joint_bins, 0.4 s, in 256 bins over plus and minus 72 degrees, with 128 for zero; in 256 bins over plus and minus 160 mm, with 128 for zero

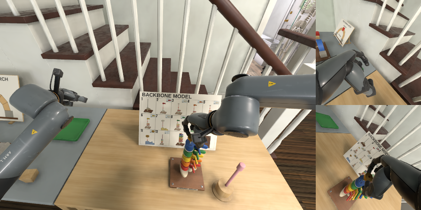R joints 116 84 -110 132 -105 47 -119, 442 -102 1025, -1 1 -100, 95 32 0, 11, tips 18 27 108, 26 64 109, 6 45 64, -14 42 57. L joints 5 53 0 130 22 -79 115, 583 354 1084, 66 -39 -64, -42 -90 11, 26, tips 17 -17 108, 27 -76 110, 6 -44 75, -13 -41 66. Torso joints 657. Base. Head 3 39. Camera 136 5 1423, 77 4 -63, 5 -100 0

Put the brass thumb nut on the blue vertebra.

126 126 128 128 123 127 132 0 128 128 128 128 128 128 128 128 128 128 128 128 128 128 128 128 128 128 128 70 128 128 128 128 128 128 128 128 128 128 128 128 128 128 128 128 128 128
